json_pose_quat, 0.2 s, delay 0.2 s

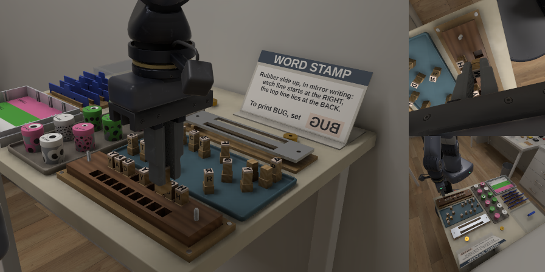R 243 -265 83, -1 1 -100, -90 44 1, 12. Base. Camera -165 -457 333, 86 30 -41, 34 -94 1
{"arm": {"position": [0.243, -0.265, 0.083], "rotation": [0.001, 0.531, -0.847, -0.004], "gripper": 0.012}, "base": [0.000, 0.000, 0.000]}

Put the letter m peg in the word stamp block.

{"arm": {"position": [0.240, -0.265, 0.080], "rotation": [0.001, 0.555, -0.832, -0.004], "gripper": 0.009}}
